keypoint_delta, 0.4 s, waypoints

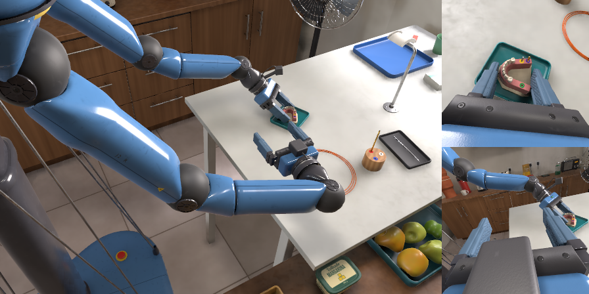R 150 674 715, -44 0 90, 90 0 44, 94. L 238 833 988, 74 61 -27, -34 0 -94, 57. Base. Camera 1736, 1 71 70, 100 -1 0

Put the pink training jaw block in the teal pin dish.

R500500499500499503501501501 L500501500495501486506501514 B500500500
